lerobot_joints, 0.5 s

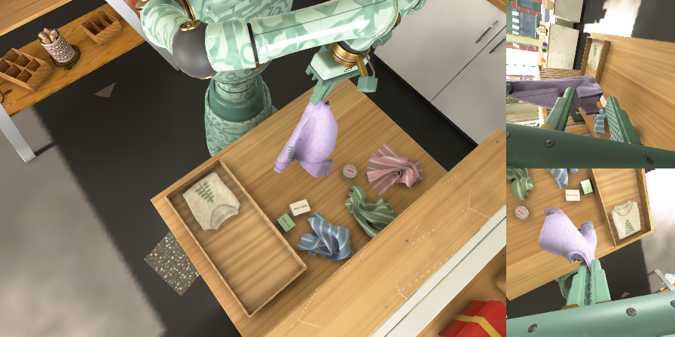R joints 128 13 -96 76 -126 146 11, 487 -92 446, -3 -26 -96, -12 -96 26, 4. L joints 53 71 -45 125 -69 62 -162, 388 148 320, 1 -90 -44, 0 44 -90, 44. Torso joints 306. Base. Camera 699 -430 1011, -28 20 -94, 61 79 -1
{"right_j1.pos": 127.9, "right_j2.pos": 12.5, "right_j3.pos": -96.0, "right_j4.pos": 76.0, "right_j5.pos": -126.3, "right_j6.pos": 146.2, "right_j7.pos": 11.1, "right_grip.pos": 4, "left_j1.pos": 53.3, "left_j2.pos": 70.6, "left_j3.pos": -45.4, "left_j4.pos": 125.2, "left_j5.pos": -69.3, "left_j6.pos": 62.1, "left_j7.pos": -161.8, "left_grip.pos": 40, "t1.pos": 306.5, "forward.pos": 0.0, "left.pos": 0.0, "turn_left.pos": 0.0}

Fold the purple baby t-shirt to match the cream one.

{"right_j1.pos": 127.2, "right_j2.pos": 12.7, "right_j3.pos": -96.1, "right_j4.pos": 73.1, "right_j5.pos": -123.5, "right_j6.pos": 146.4, "right_j7.pos": 28.0, "right_grip.pos": 1, "left_j1.pos": 53.3, "left_j2.pos": 70.5, "left_j3.pos": -45.4, "left_j4.pos": 125.1, "left_j5.pos": -69.4, "left_j6.pos": 62.1, "left_j7.pos": -161.8, "left_grip.pos": 40, "t1.pos": 306.5, "forward.pos": 0.2, "left.pos": 0.1, "turn_left.pos": 0.0}
